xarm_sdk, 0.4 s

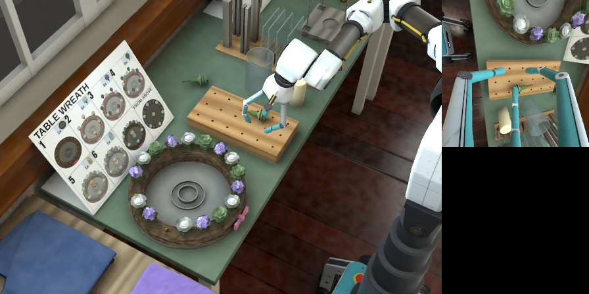R 510 -73 924, 29 3 -96, 87 -42 25, 53, tips 0 -33 199, 28 17 200, -28 16 199. Base. Camera -1 936 2229, 33 -52 -78, -85 -53 -1
arm.set_servo_cartesian([510.0, -73.0, 924.0, 165.3, -8.2, 66.5])
arm.set_gripper_position(259)
arm.move_thumb(0.0, -33.2, 199.2)
arm.move_index(28.3, 17.3, 199.7)
arm.move_middle(-28.4, 16.0, 199.1)
base.move(0.0, 0.0, 0.0)

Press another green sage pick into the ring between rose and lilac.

arm.set_servo_cartesian([530.5, -160.0, 897.9, 172.2, -12.8, 46.8])
arm.set_gripper_position(260)
arm.move_thumb(0.0, -33.3, 199.1)
arm.move_index(28.3, 17.1, 199.8)
arm.move_middle(-28.5, 16.1, 199.0)
